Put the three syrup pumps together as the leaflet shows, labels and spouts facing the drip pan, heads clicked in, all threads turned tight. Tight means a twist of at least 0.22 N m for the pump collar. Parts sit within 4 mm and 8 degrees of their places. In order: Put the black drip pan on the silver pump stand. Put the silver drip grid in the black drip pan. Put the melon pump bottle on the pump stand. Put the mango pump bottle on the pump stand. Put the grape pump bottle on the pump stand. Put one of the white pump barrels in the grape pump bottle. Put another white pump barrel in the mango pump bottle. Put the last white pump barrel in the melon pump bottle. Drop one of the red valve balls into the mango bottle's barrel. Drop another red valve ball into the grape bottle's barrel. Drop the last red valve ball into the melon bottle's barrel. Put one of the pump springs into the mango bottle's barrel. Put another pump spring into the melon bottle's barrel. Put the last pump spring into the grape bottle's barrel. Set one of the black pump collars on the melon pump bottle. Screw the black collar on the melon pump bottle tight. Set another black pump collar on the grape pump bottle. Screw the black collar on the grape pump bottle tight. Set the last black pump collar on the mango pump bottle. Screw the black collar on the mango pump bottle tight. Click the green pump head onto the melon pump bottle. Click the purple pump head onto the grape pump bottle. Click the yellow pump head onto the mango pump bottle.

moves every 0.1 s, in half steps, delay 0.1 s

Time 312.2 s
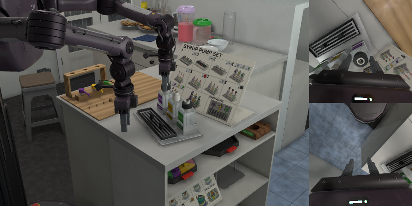C526 R471659531500600500509500600040e428558480 L508665633500600500513500599054e441572658

L496498500500500500460
L496498498500500500460
L496498498500508500490
L496498500500550500490e504490486
L496498500500594500490
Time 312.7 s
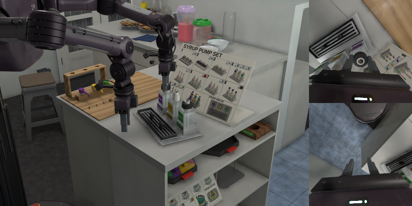C526 R471659531500600500509500600040e428558480 L508665633500600500529500596042e442571658

L496498500500612500500
L496498498500616500500e508482482
L496498498500616500500
L494498498500616500500
L494498498500618500500
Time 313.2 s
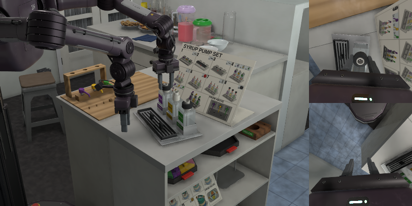C526 R471660531500600500509500600040e428558480 L508665633500600500598500519042e442565657

L494498498500618502500e506494482
L494498500500616502500e504506486
L494500500500616502500e506508490
L494500500500616502500e506508488
L494500500500616500500
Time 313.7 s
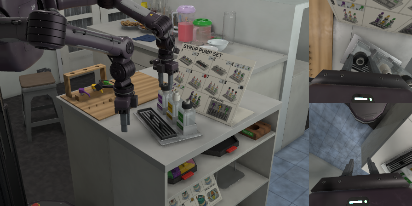C526 R471659531500600500509500600040e428558480 L508665632500600500561500421042e442564656

L496500500500616500500e504506490
L496500500500616500500e502514490
L496500500500616502500
L496500500500618500500e502506488
L496500500500618500500e504510496
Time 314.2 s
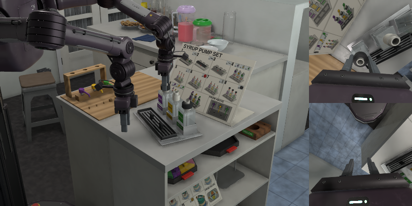C526 R471660531500600500509500600040e428558480 L508665633500600501457501410042e443563655

L496500500498616502500e504510490
L496500500498616502500e506508492
L494498500500616500500
L494498500500616500500
L494498500500608502500
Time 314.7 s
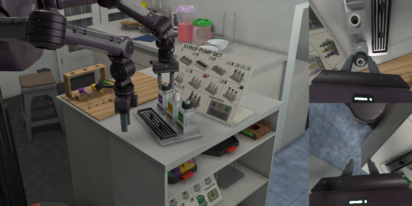C526 R471660531500600500509500600040e428558480 L508665633501600500400501498042e442561655

L496498500500568502500
L496498500500524502500
hold
hold
L496498500500500500514
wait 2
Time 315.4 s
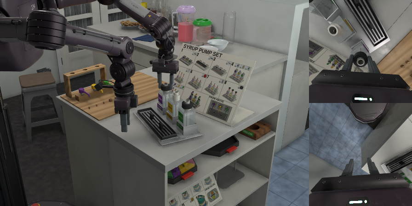C526 R471659531500600500509500600040e428558480 L508665632500600500404500528042e443560654

hold
hold
hold
L496498500500492500500
L496498500500454500500
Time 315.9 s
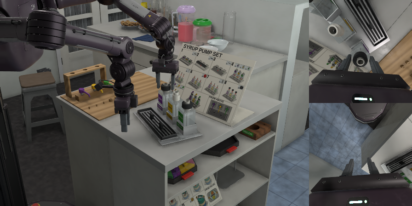C526 R471659531500600500509500600040e428558480 L507665632500600500404500526056e443560654

L496498500500412500500
L496498500500392500500
L496498500500388500500
L496498502500390500500
L496500502500390500500
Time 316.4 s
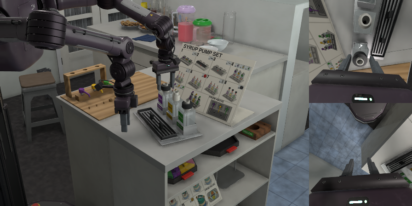C526 R471659531500600500509500600040e428558480 L508665633500600500423500436056e442566656

L496500500500390500500
L496498498500388498500
L496498500500388498500
L496498500500390500500e506512488
L496498500500390500500e508502484
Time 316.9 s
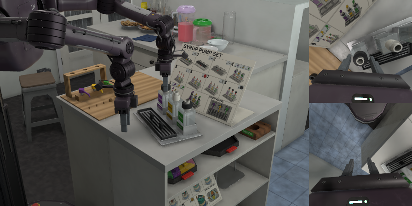C526 R471659531500600500509500600040e428558480 L507665633500600500517500401056e442571658

L498496498500390500500
L496498500500390500500e506506488
L496500500500390500500e504500488
L496496498500390500500e506504488
L496496500500388500500e504500488
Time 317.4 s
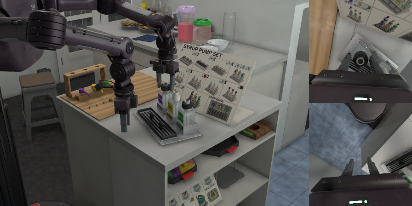C526 R471659531500600500509500600040e428558480 L508665632500600500594500466056e442572658

L496500500500388500500
L496498500500390500500e506506488
L494500502500390500500e506500490
L498496498500388500500
L496498500500388500500e506506488
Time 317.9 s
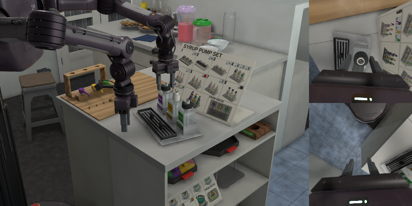C526 R471659531500600500509500600040e428558480 L508665633500600500576500565056e442572658

L494500500500390500500e502498490
L496498500500390500500
L496498500500388500500e504504488
L496500500500388500500
L498496498500398500500
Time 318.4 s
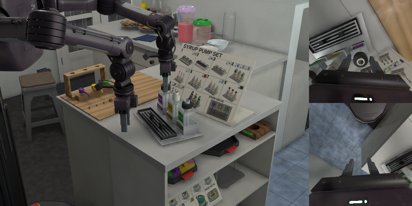C526 R471659531500600500509500600040e428558480 L508665633500600500481500598056e442573658

L496498500500436500500
hold
L494500500500496500500
hold
L496498500
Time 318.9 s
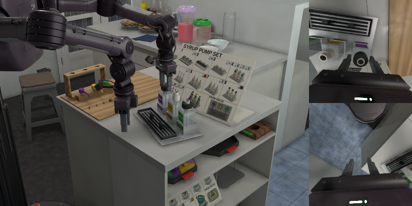C526 R471659531500600500509500600040e428558480 L508665633500600500454500589056e441574658

L496498500500502500460
L496498500500502500460
L496498500500500500460
hold
hold
L496498498500500500460
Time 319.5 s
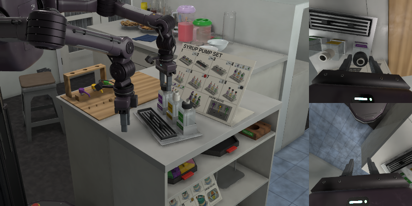C526 R471659531500600500509500600040e428558480 L508665633500600500454500589043e441574658

L496498500500508500490
L496498500500548500490
L496498500500590500490e504482486
L496498498500608500500
L496498498500610500500
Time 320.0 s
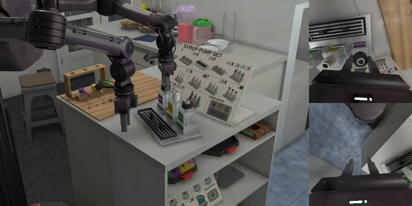C526 R471659531500600500509500600040e428558480 L508665633500600500498500600042e442571657

L496498498500612500500
L494498500500612500500e506478486
L494498500500612500500
L496498500500612502500
L496498498500612502500
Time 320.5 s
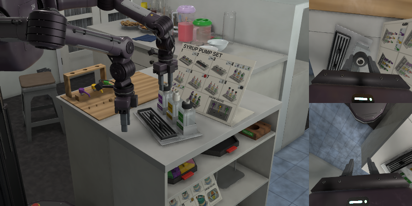C526 R471659531500600500509500600040e428558480 L508665633500600500586499551042e442565656

L494498498500612502500e506500486
L494498498500610500500e502506492
L494498500498610502500e504506490
L494498500500612502500e504506486
L494498500500612502500e504510486
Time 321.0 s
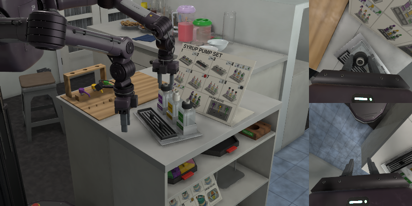C526 R471659531500600500509500600040e428558480 L508665633500600500586500450042e443564656

L494500500500612502500e506512490
L494500500500612500500
L494498500500612500500e502504490
L496498500500612502500e506512488
L496500500500612502500e504512486
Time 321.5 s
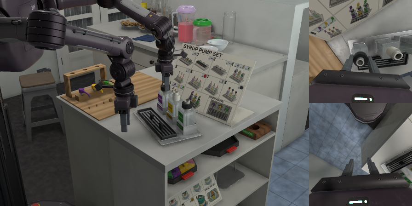C526 R471660531500600500509500600040e428558480 L508666633500600500498500400042e443564656

L496500500500612500500e504506492
L496498500500612500500e504504492
L496498500498612500500e502504492
L496500500498612502500e506506490
L496500498500606500500e504504488
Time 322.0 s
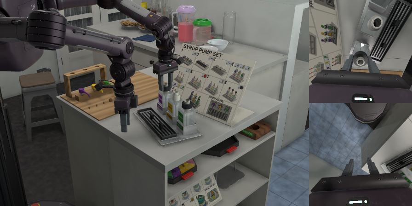C526 R471659531500600500509500600040e428558480 L508666633500600500413500452042e442564656

L494498496500570500500
L494498496500528500500
hold
hold
L494498498500502502516
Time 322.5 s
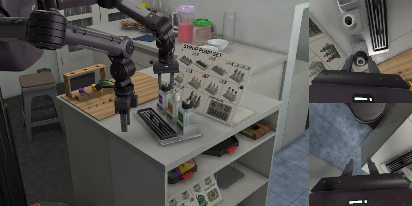C526 R471659531500600500509500600040e428558480 L508666633501600500401501490042e442564656

hold
hold
hold
L494498498500502500500
hold
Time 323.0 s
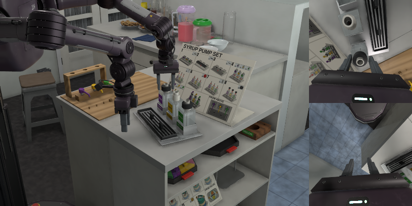C526 R471659531500600500509500600040e428558480 L508666632500600500400500490058e443564655

L496494502
L496486502
L496470500
L496452500
L492446508
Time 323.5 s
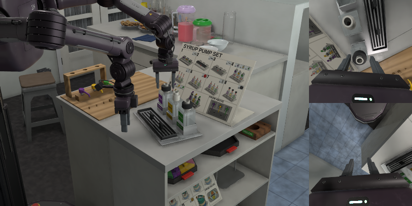C526 R471660531500600500509500600040e428558480 L508661633500600500400500491058e442560657

L482452522
L467470541500498500500
L451494561500496500500
L440514579500496500500
L434526587500496502500
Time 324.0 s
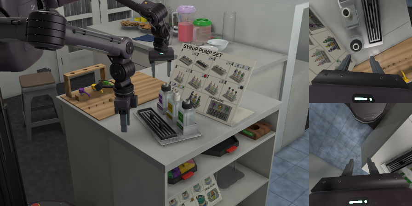C526 R471660531500600500509500600040e428558480 L500654643501600500401501489058e434555672

L430532591500494502500e448524573
L430534591500494500500e441530573
L428534591500496500500e439526565
L428532591500496500500
L430532591500496500500e437526549
